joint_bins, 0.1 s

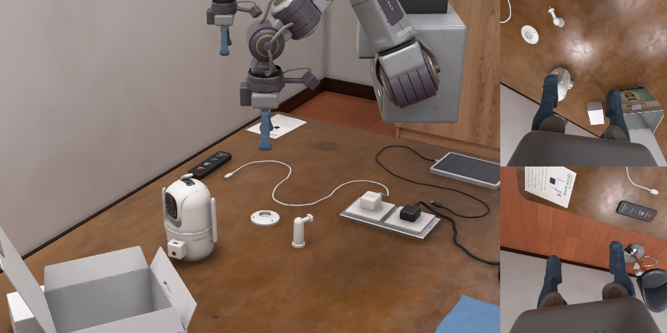R joints 148 7 -13 89 -2 -58 -13, 438 -324 260, 0 0 -100, 0 100 0, 72. L joints 156 -14 -52 114 -47 -51 -9, 316 355 300, 0 0 -100, 0 100 0, 72. Torso joints 436. Base. Camera 276 1723 889, 5 -90 -43, -100 -4 -2

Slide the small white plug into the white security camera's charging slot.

128 128 128 128 128 128 128 255 128 128 128 128 128 128 128 255 128 134 121 140
